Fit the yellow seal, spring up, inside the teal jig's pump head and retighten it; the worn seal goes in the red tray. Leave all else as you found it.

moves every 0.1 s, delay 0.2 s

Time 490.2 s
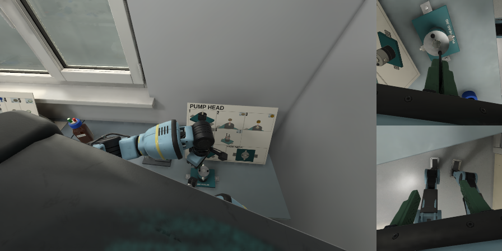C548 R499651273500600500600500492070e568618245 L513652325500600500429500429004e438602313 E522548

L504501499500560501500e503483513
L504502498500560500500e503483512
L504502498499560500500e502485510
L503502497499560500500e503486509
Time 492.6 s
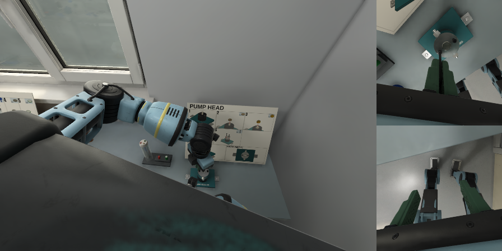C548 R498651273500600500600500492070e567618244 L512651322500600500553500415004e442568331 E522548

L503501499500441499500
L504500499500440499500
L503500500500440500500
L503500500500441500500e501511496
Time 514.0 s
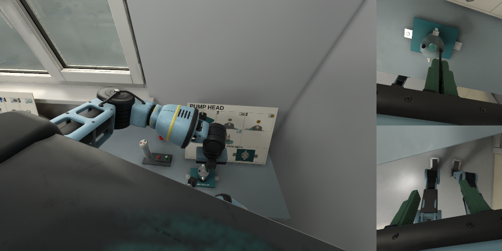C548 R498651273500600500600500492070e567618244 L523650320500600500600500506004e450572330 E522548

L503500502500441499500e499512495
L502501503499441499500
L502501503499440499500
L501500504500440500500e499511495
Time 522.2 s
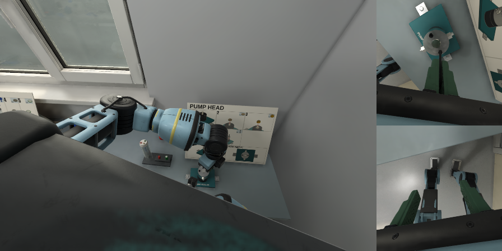C548 R499651273500600500600500492070e567618245 L524652321501600501578499563004e451576328 E522548

L495501499500560501500
L496501500500559501500e502487504
L496501501500559501500e503486504
L497501502500560502500
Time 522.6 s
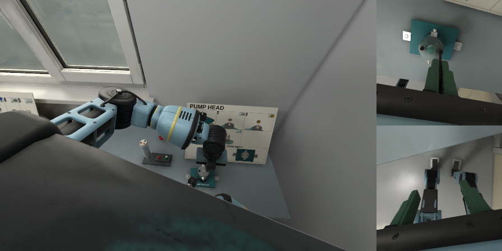C548 R499651273500600500600500492070e567618245 L523652321501600501598500480004e451571330 E522548

L497501503500555501500
L498498502500533501500
L500495500500506500500
L501494498499475500500
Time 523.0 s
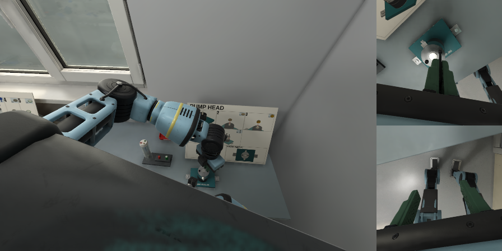C548 R498651273500600500600500492070e567618245 L521652322500600500549500413004e452566331 E522548

L502497497499452500500
L502500497500442500500e500509498
L504500498500441499500
L504499499500441499500
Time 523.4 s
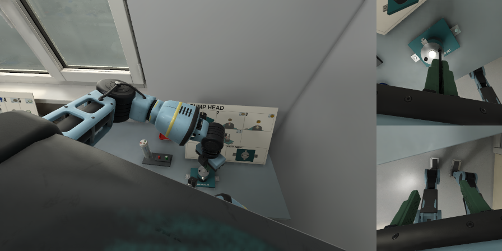C548 R499651273500600500600500492070e567618245 L522650321500600500571500429004e451567331 E522548

L504500500500440500500
L504500500500440500500e501510496
L504500500500441499500e501510496
L504500502500441499500e500511496
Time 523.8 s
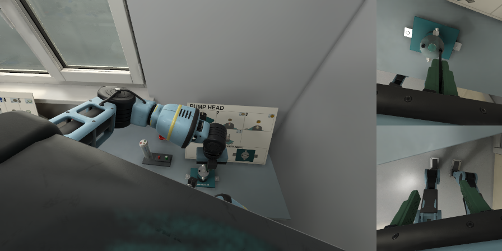C548 R498651273500600500600500492070e567618245 L523650320500600500598500521004e451573329 E522548

L503501503499441499500e500512495
L503500504500441499500
L502500503500440500500
L500501503499440500500
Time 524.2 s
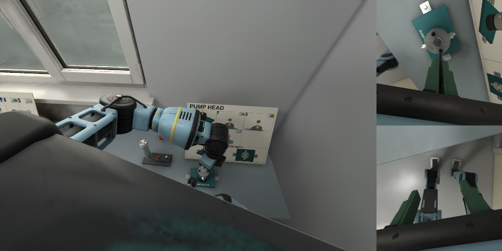C548 R498651273500600500600500492070e567618245 L525650321500600500556500583004e451577328 E522548

L500500504500441499500e497511496
L499500505500441499500e496510496
L498500503500440499500e496512495
L497500503500440499500
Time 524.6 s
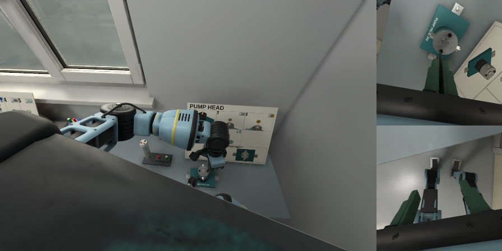C548 R499651273500600500600500492070e567618245 L525650323500600500471500596004e450582326 E522548

L497501502499441499500
L496500502499441499500e496513492
L496500501500440500500e496512492
L496500500500440500500e496514491
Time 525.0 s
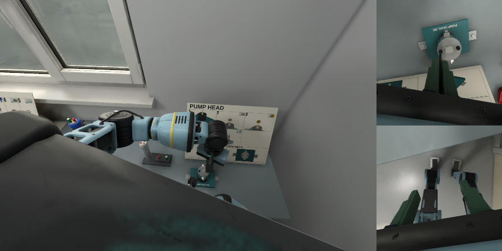C548 R498651273500600500600500492070e567618244 L524650324500600500408500538004e448588323 E522548

L496501499500441500500e496516490
L496500499500441499500e496516489
L497500498500445499500e497516488
L498501498500465500500
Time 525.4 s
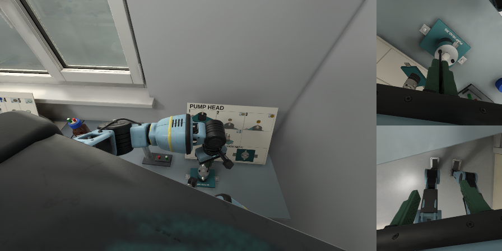C548 R498651273500600500600500492070e567618244 L522650324500600500412500452004e446594319 E522548

L499503499500487500500
L501504500
L500505500
L500504500500500500500
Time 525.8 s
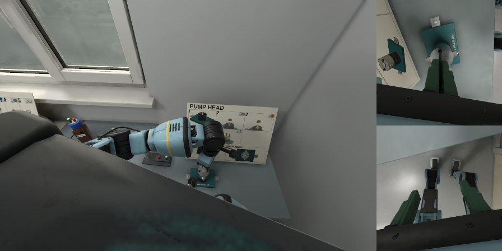C548 R498651273500600500600500492070e567618245 L521650324500600500448500414004e445599315 E522548

hold
hold
hold
L502501501500525500500
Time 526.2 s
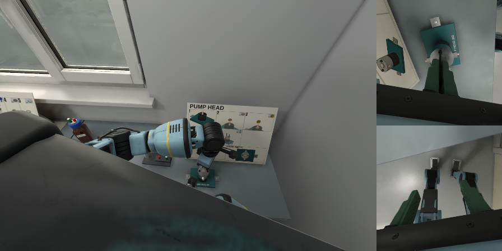C548 R498651273500600500600500492070e567618245 L521652324500600500449500414004e445599315 E522548

L503501502500550500500
L504501502500560501500e503481513
L505501501500560501500e504481513
L505501500500560500500e504484511
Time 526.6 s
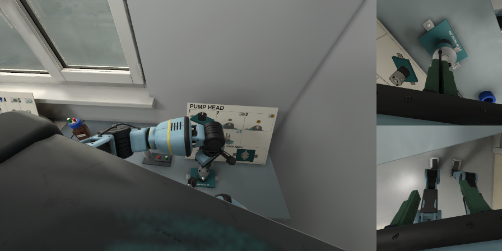C548 R499651273500600500600500492070e567618245 L522652324500600500415500447004e446596317 E522548

L505501499500560500500e504486509
L505501498500560500500e504486508
L504501497500560500500e505487507
L504501496500560500500e504487507
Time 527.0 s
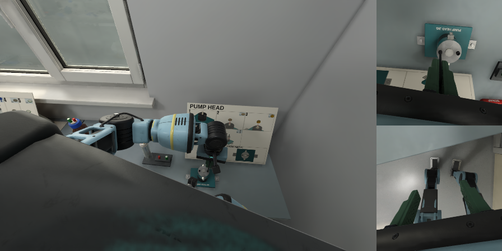C548 R499651273500600500600500492070e568618245 L524652325500600500405500532004e448589322 E522548

L503501495500559500500e504488506
L502501495500559501500e504488506
L501501494500560501500e504488506
L500501494500560501500e502488505
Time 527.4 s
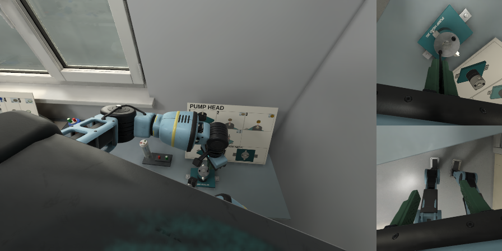C548 R499651273500600500600500492070e567618245 L525652323500600501465499594004e450583325 E522548

L499501494499560500500e501489504
L498501495499560501500e501489504
L497501495499560501500e501489505
L496501496500560501500e501488505
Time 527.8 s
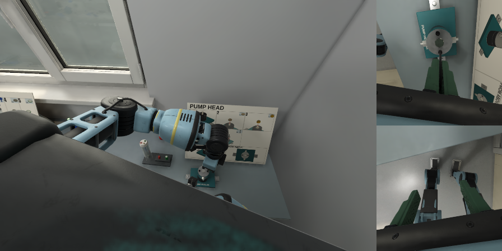C548 R499651273500600500600500492070e568618245 L525652322500600501551499586004e451578328 E522548

L496501497500560501500
L495501498500560501500
L495501499500560501500
L496501500500560501500
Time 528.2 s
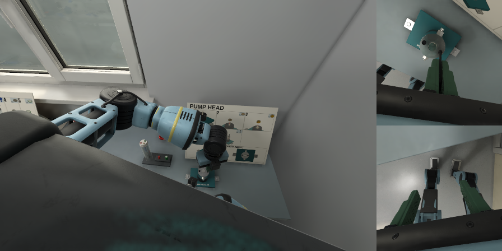C548 R498651273500600500600500492070e567618245 L523652321500600501599500514004e451572330 E522548

L496501501500560501500
L497501502500559501500e503488503
L497501503500555501500
L498498502500534501500
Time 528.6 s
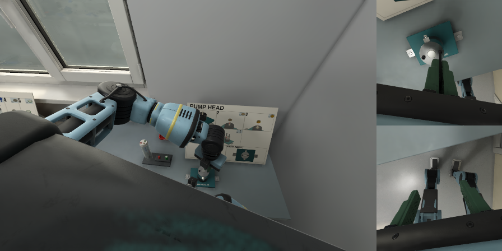C548 R498651273500600500600500492070e567618245 L522652321501600501573500432004e451568331 E522548

L499495500500508501500
L501494498499478500500
L502496497499454500500
L503500497500442500500e500509498
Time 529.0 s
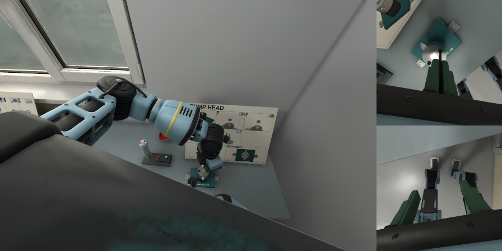C548 R498651273500600500600500492070e567618244 L521651322500600500546500411004e452565332 E522548

L504500498500441500500
L504500498500441499500
L504500499500440499500e499510496
L504500500500440499500e501509496
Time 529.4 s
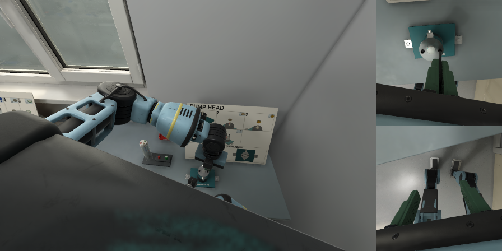C548 R498651273500600500600500492070e567618244 L522650320500600500597500474004e451568331 E522548

L504500501500441500500e501510496
L503501502499441500500e500513496
L504500503500440499500
L503500503500440499500
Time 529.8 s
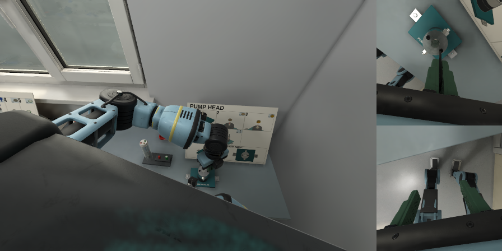C548 R498651273500600500600500492070e567618245 L524650321500600500581500558004e451573329 E522548

L502500504500441499500e499511496
L501500505500441500500e498509496
L500500505499440500500e498511495
L499500503499440499500e496512495
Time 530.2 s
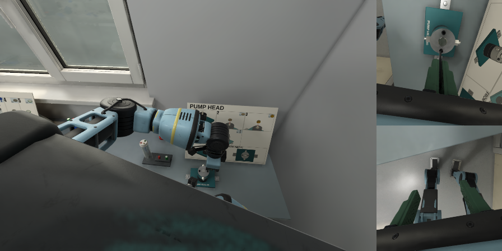C548 R498651273500600500600500492070e567618245 L525650322500600500506500600004e451578327 E522548

L498501503500441499500
L497501503500441499500
L497500503500441500500
L496500502500441500500e495512493
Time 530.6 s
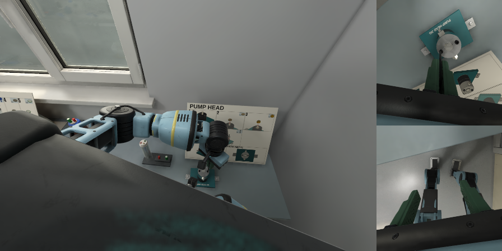C548 R498651273500600500600500492070e567618244 L525650324500600500426500568004e449583325 E522548

L496500501500440499500e495511493
L495500500500440499500e494513492
L495500499499440499500e495516490
L496500499500441500500e497516489
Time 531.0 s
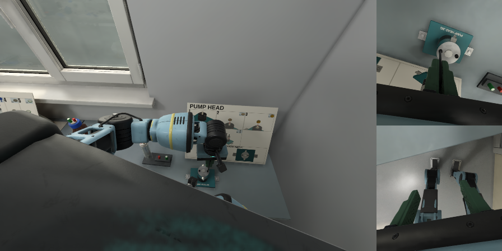C548 R499651273500600500600500492070e567618245 L523650325500600500401500486004e447589322 E522548

L497500498500444500500e498515489
L499501498500463499500
L499503499500485500500
L500504500
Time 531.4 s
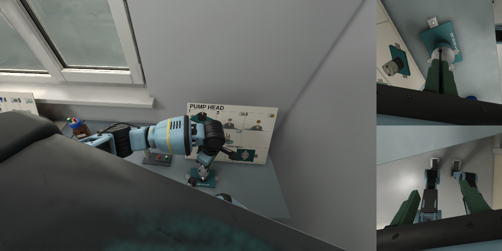C548 R499651273500600500600500492070e567618245 L522650324500600500444500417004e445596318 E522548

L500505500500500500500
L500504500
hold
hold
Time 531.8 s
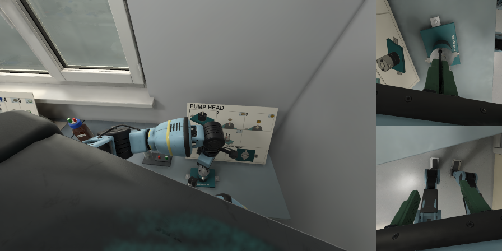C548 R499651273500600500600500492070e567618245 L521652324500600500449500414004e445597316 E522548

L502501501500525500500
L503501502500550500500
L504501502500560501500e504482513
L505501501500560501500e505482512
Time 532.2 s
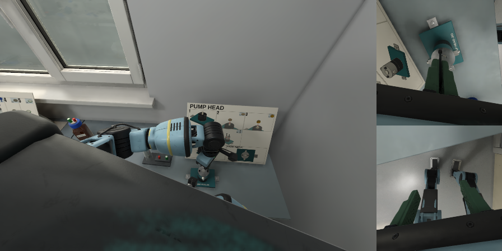C548 R499651273500600500600500492070e568618245 L522652324500600500429500429004e445597317 E522548

L505501500500560500500e505484510
L505501499500560500500e504486509
L505501498500560500500e505487508
L504501497500560500500e505488507
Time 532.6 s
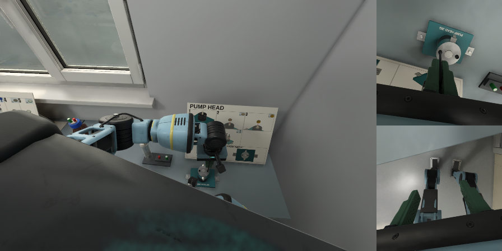C548 R499651273500600500600500492070e568618245 L524652325500600500401500511004e447589322 E522548

L504501496500560500500e505488506
L503501495500559501500e505488505
L502501494500560501500e505488505
L501501494499560500500e503488505
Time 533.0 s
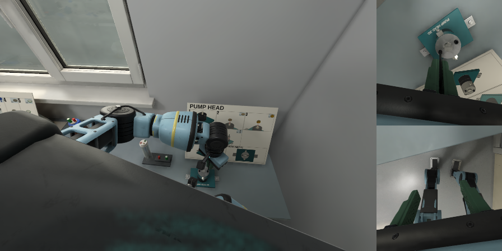C548 R498651273500600500600500492070e567618244 L525652324500600501446499584004e449583325 E522548

L500501494499560500500e502489505
L499501494500560501500e502489505
L498501495500560501500e502489504
L497501495499560501500e501489504
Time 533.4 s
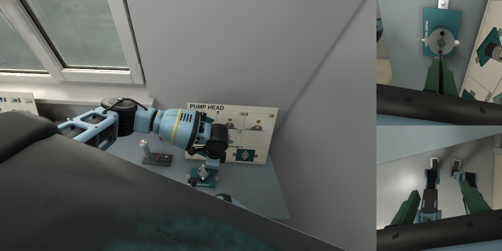C548 R498651273500600500600500492070e567618244 L525652322500600501531499595004e451578327 E522548

L496501496499560501500e501489504
L496501497500560501500e501489504
L495501498500560501500e500489504
L495501499500560501500e500489503
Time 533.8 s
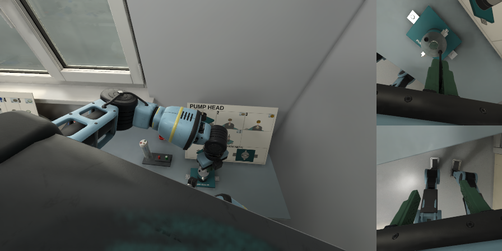C548 R498651273500600500600500492070e567618244 L524652321500600501594500535004e452573329 E522548

L495501500500560501500e501489503
L496501501500560501500e502489503
L497501502500559501500e502490502
L497501502500555501500
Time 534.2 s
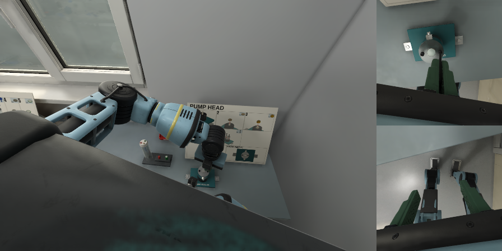C548 R498651273500600500600500492070e567618245 L522652321501600501586500449004e452568331 E522548

L498498501500534501500
L499495500500508501500
L501494498499477500500
L502496497499453500500
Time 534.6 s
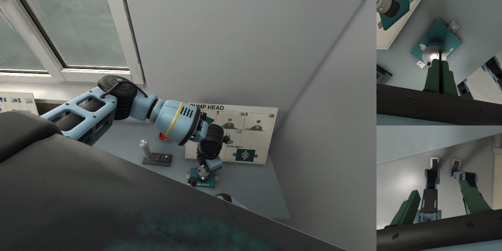C548 R498651273500600500600500492070e567618244 L521652322500600501541500409004e452564332 E522548

L503499497500443500500e500508498
L504500498500441499500
L504500498500441499500
L504500499500441500500e500511497
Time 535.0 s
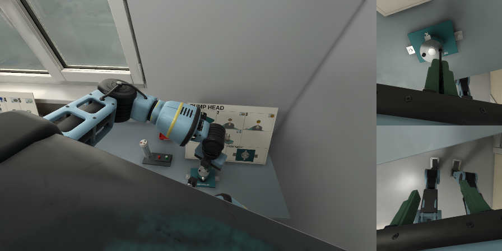C548 R499651273500600500600500492070e568618245 L522650321500600500589500454004e452566331 E522548

L504500501500440500500e501509497
L505500501500440499500e500510497
L504500502500441499500e499511496
L503501502499441499500e499512496
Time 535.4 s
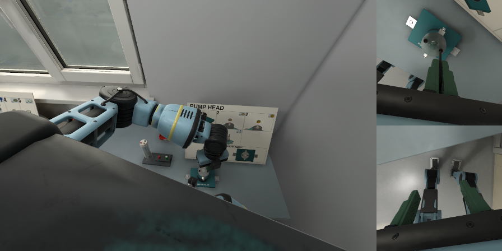C548 R499651273500600500600500492070e567618245 L524650321500600500592500540004e452571330 E522548

L503500503500440499500
L502501504500440500500
L501500505500441500500
L500500504499441499500e497510496
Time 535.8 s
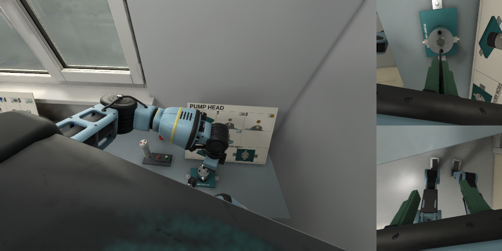C548 R499651273500600500600500492070e567618245 L525651322500600500517500599004e451577328 E522548

L499500504500441499500e496509496
L498500504500440499500e495511495
L497500504500440499500e495513495
L496500503499441499500e494513494
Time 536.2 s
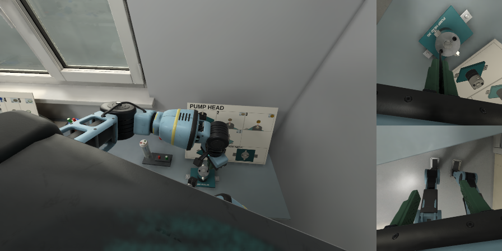C548 R499651273500600500600500492070e567618245 L525650324500600500443500582004e450581326 E522548

L496500502499441500500e495513493
L496500501500441500500e495513492
L496501499500440500500e495515492
L496500499500440499500e494515491
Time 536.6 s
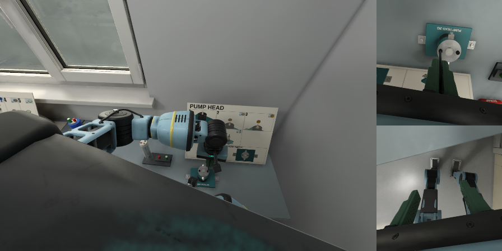C548 R499651273500600500600500492070e567618245 L524650325500600500400500508004e448586324 E522548

L496500498500441499500e495516490
L496500498500443499500e496515489
L498502498500463500500
L500502499500486500500
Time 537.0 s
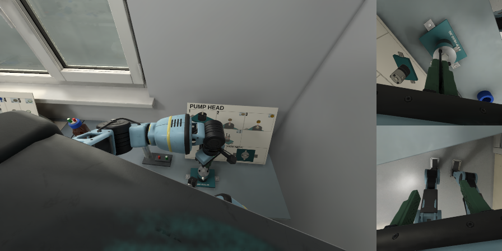C548 R498651273500600500600500492070e567618245 L521651324500600500438500421004e445595318 E522548

L500504500
L500505500
L500504500500500500500
hold
